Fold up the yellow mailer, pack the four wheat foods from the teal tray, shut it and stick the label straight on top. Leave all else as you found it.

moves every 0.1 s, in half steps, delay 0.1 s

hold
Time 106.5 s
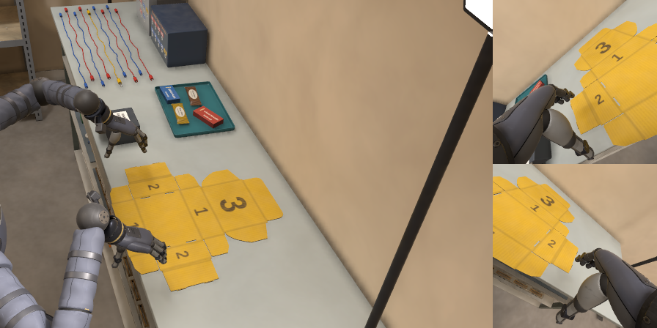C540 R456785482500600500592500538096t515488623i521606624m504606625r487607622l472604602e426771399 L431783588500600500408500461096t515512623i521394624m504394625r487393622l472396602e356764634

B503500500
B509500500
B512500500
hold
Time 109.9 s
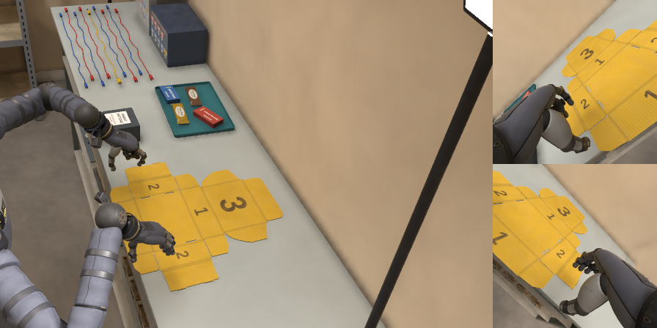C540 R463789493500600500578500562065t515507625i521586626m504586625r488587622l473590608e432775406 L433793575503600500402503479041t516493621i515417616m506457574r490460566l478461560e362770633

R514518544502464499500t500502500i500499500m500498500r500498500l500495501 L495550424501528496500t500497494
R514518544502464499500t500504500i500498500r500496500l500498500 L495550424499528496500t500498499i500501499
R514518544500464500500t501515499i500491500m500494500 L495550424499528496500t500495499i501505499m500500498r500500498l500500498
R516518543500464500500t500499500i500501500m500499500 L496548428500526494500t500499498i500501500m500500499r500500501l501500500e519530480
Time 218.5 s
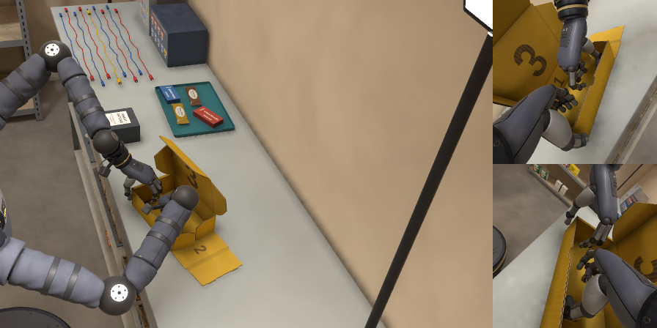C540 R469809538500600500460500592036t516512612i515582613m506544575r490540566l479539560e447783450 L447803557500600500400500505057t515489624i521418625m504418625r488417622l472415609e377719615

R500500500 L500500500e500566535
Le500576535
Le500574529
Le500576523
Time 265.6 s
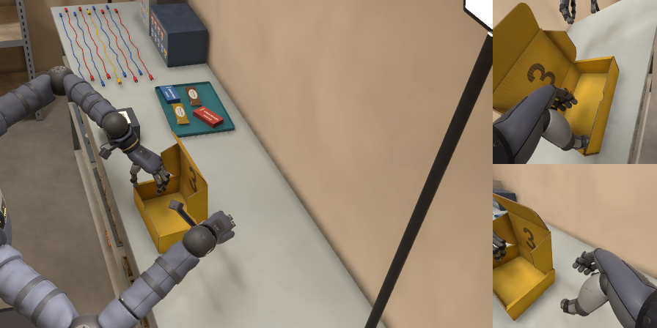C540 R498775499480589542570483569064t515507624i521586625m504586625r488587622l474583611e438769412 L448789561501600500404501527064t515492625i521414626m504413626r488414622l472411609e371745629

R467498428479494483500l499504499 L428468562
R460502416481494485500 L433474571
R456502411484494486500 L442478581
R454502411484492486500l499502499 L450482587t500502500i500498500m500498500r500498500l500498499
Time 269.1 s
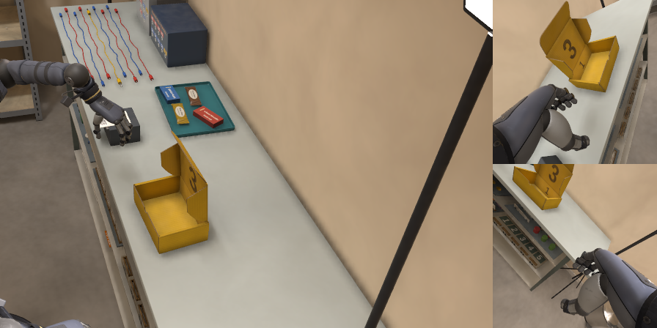C540 R427777404507600506579491561064t515507624i521586625m504586625r488587622l473585610e335750357 L419775589500600500404500529067t515494625i521412626m504412626r487412622l473409609e328750633

B464502447
B472501460
R505502505 L503502503 B482501474
L504504505 B492501487
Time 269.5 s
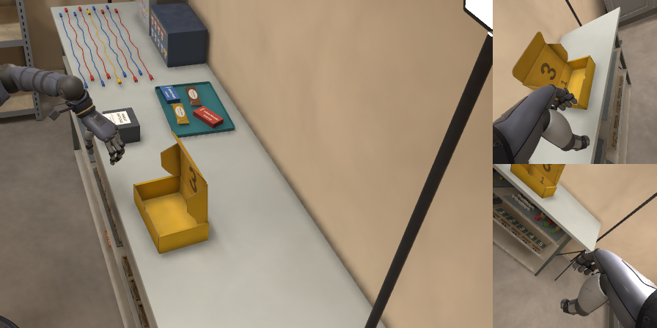C540 R394777385508600505587491548064t515507624i521586625m504586625r488587622l473585610e296750354 L416774569500600500410500544067t515494625i521412626m504412626r487412622l473409609e335750627

R507500504 L503502503 B498500501
R507500502 B500500511
L501500502 B501500520
B501500529
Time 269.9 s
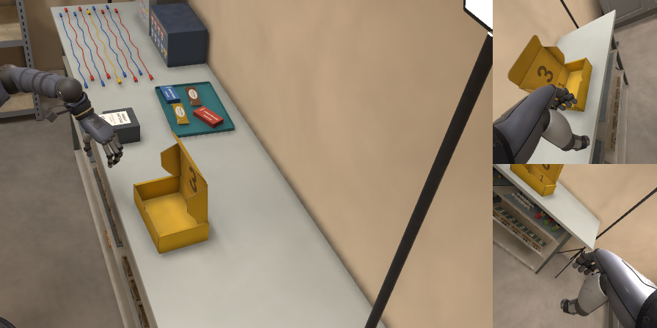C540 R393777386507600504588491547064t515507624i521586625m504586625r488587622l473585610e296751354 L415775570500600500410500544067t515494625i521412626m504412626r487412622l473409609e331750628

R501500502 L497500503 B500500537
B499500545
R501500502 B500500552
L499500502 B500500559
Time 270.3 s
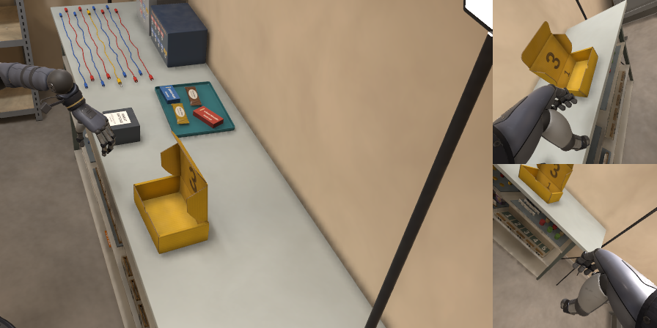C540 R405777399507600505581491557064t515507624i521586625m504586625r488587622l473585610e314751357 L404775584500600500406500533067t515494625i521412626m504412626r487412622l473409609e313750633

R501500502 B500500565
B500500570
B500500574
L498500501 B500500578
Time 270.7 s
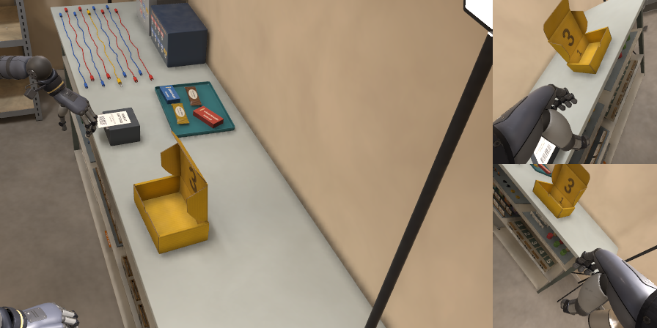C540 R422777424506600507569491572064t515507624i521586625m504586625r488587622l473585610e342751365 L384775606500600500401500514067t515494625i521412626m504412626r487412622l473409609e284750635

B500500581
R498498501500498500500 L498500501500498500500 B500500583
B500501584
R501500502 B500501584
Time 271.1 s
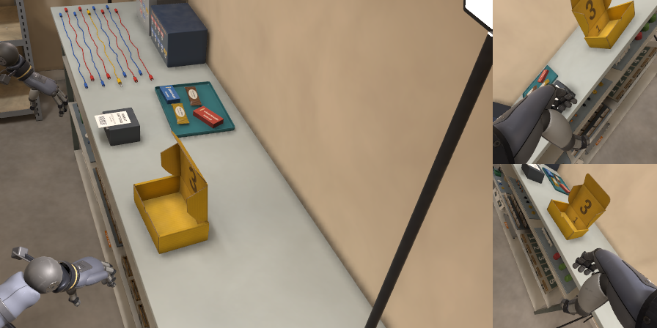C540 R434777459504600508548491587064t515507624i521586625m504586625r488587622l473585610e371751383 L354775626500600500401500489067t515494625i521412626m504412626r487412622l473409609e250750630

B500501583
R500500500 B500501581
B500501578
B500501574
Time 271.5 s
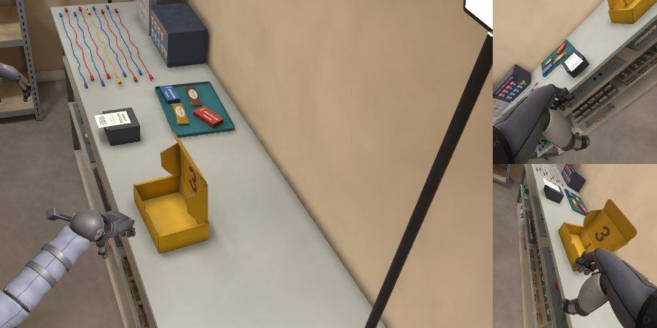C540 R439777492502600508529491595064t515507624i521586625m504586625r488587622l473585610e391751400 L324775638500600500405500468067t515494625i521412626m504412626r487412622l473409609e225750621

R499500498 B499501570
B499501564
B500501558
L502498499 B500501551
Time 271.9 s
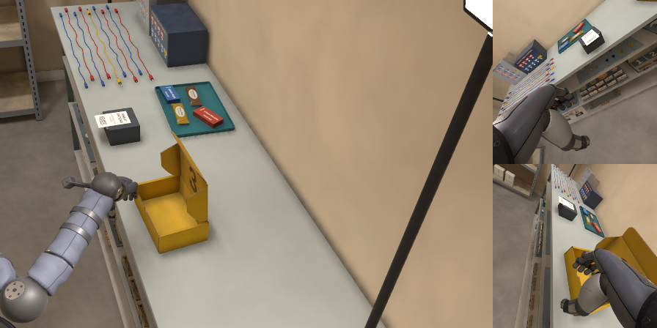C540 R436777523500600508508492599064t515507624i521586625m504586625r488587622l473585610e408751424 L293775643500600500414500449067t515494625i521412626m504412626r487412622l473409609e200750606

R502500499 B500501544
R501500498 B499501536
B500501528
L501500498500502500500 B500501520
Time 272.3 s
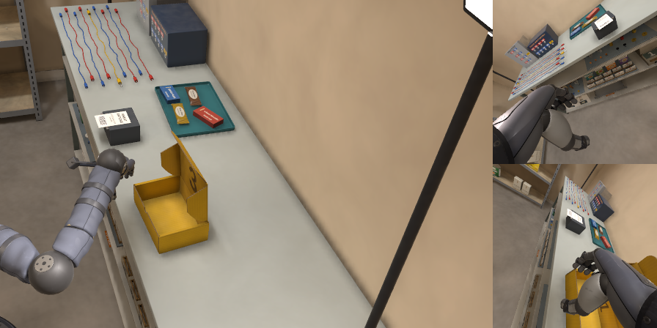C540 R430777545499600508494492599064t515507624i521586625m504586625r488587622l473585610e417751443 L272775642500600500422500437067t515494625i521412626m504412626r487412622l473409609e184750591

B500501511
R501500498500502500500 L504500501
hold
R501500498
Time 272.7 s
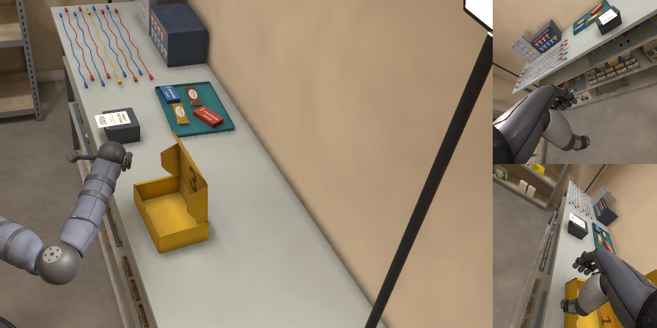C540 R428777549499600508491492599064t515507624i521586625m504586625r488587622l473585610e418751446 L268775642500600500424500435067t515494625i521412626m504412626r487412622l473409609e182750589

hold
hold
B500500500
B502500496
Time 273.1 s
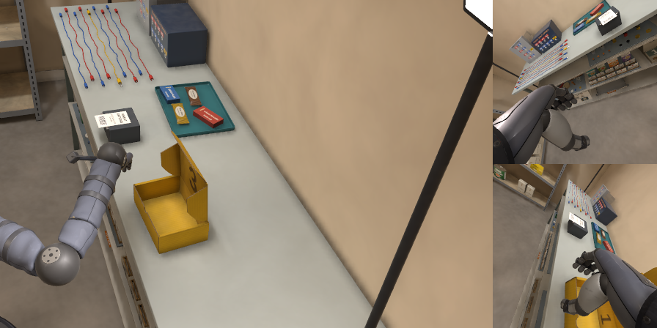C540 R429777548499600508492491599064t515507624i521586625m504586625r488587622l473585610e418751445 L268775642500600500424500435067t515494625i521412626m504412626r487412622l473409609e183750590

B507500487
B513500475
R502502501 L505502503 B518499462
R504502501 B522499451
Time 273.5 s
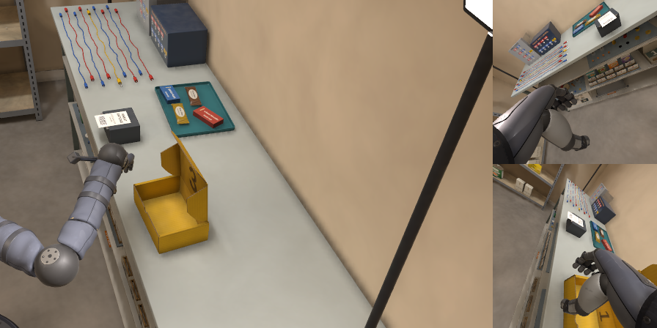C540 R432777546499600509495491600064t515507624i521586625m504586625r488587622l473585610e417751443 L275774645500600500421500438067t515494625i521412626m504412626r487412622l473409609e190750599

L504500501 B527498443
R501500498 B531498435
L502500501 B535497427
R502502499 B538496421
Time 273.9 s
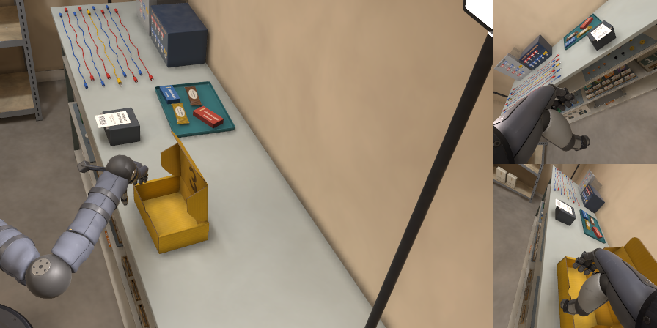C540 R443777535501600509508491599064t515507624i521586625m504586625r488587622l473585610e415751435 L301774654500600500414500449067t515494625i521412626m504412626r487412622l473409609e208750618

L504500499 B541496417
B542496416
B543495416
B544495414
